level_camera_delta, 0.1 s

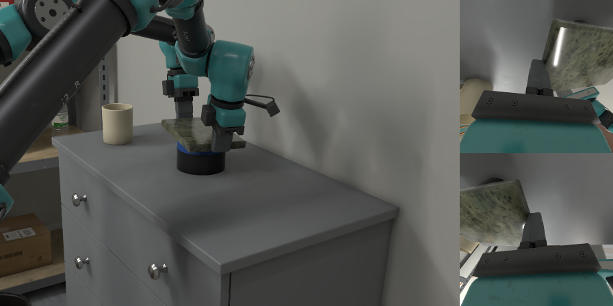R -4 360 1147, -9 97 22, 36 24 -90, 0. L -98 355 1355, 10 97 -21, 37 -23 -90, 0. Camera 1299, 1 31 95, 100 -4 0

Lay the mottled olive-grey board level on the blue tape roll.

R497501506503500501500 L504504495498501499500
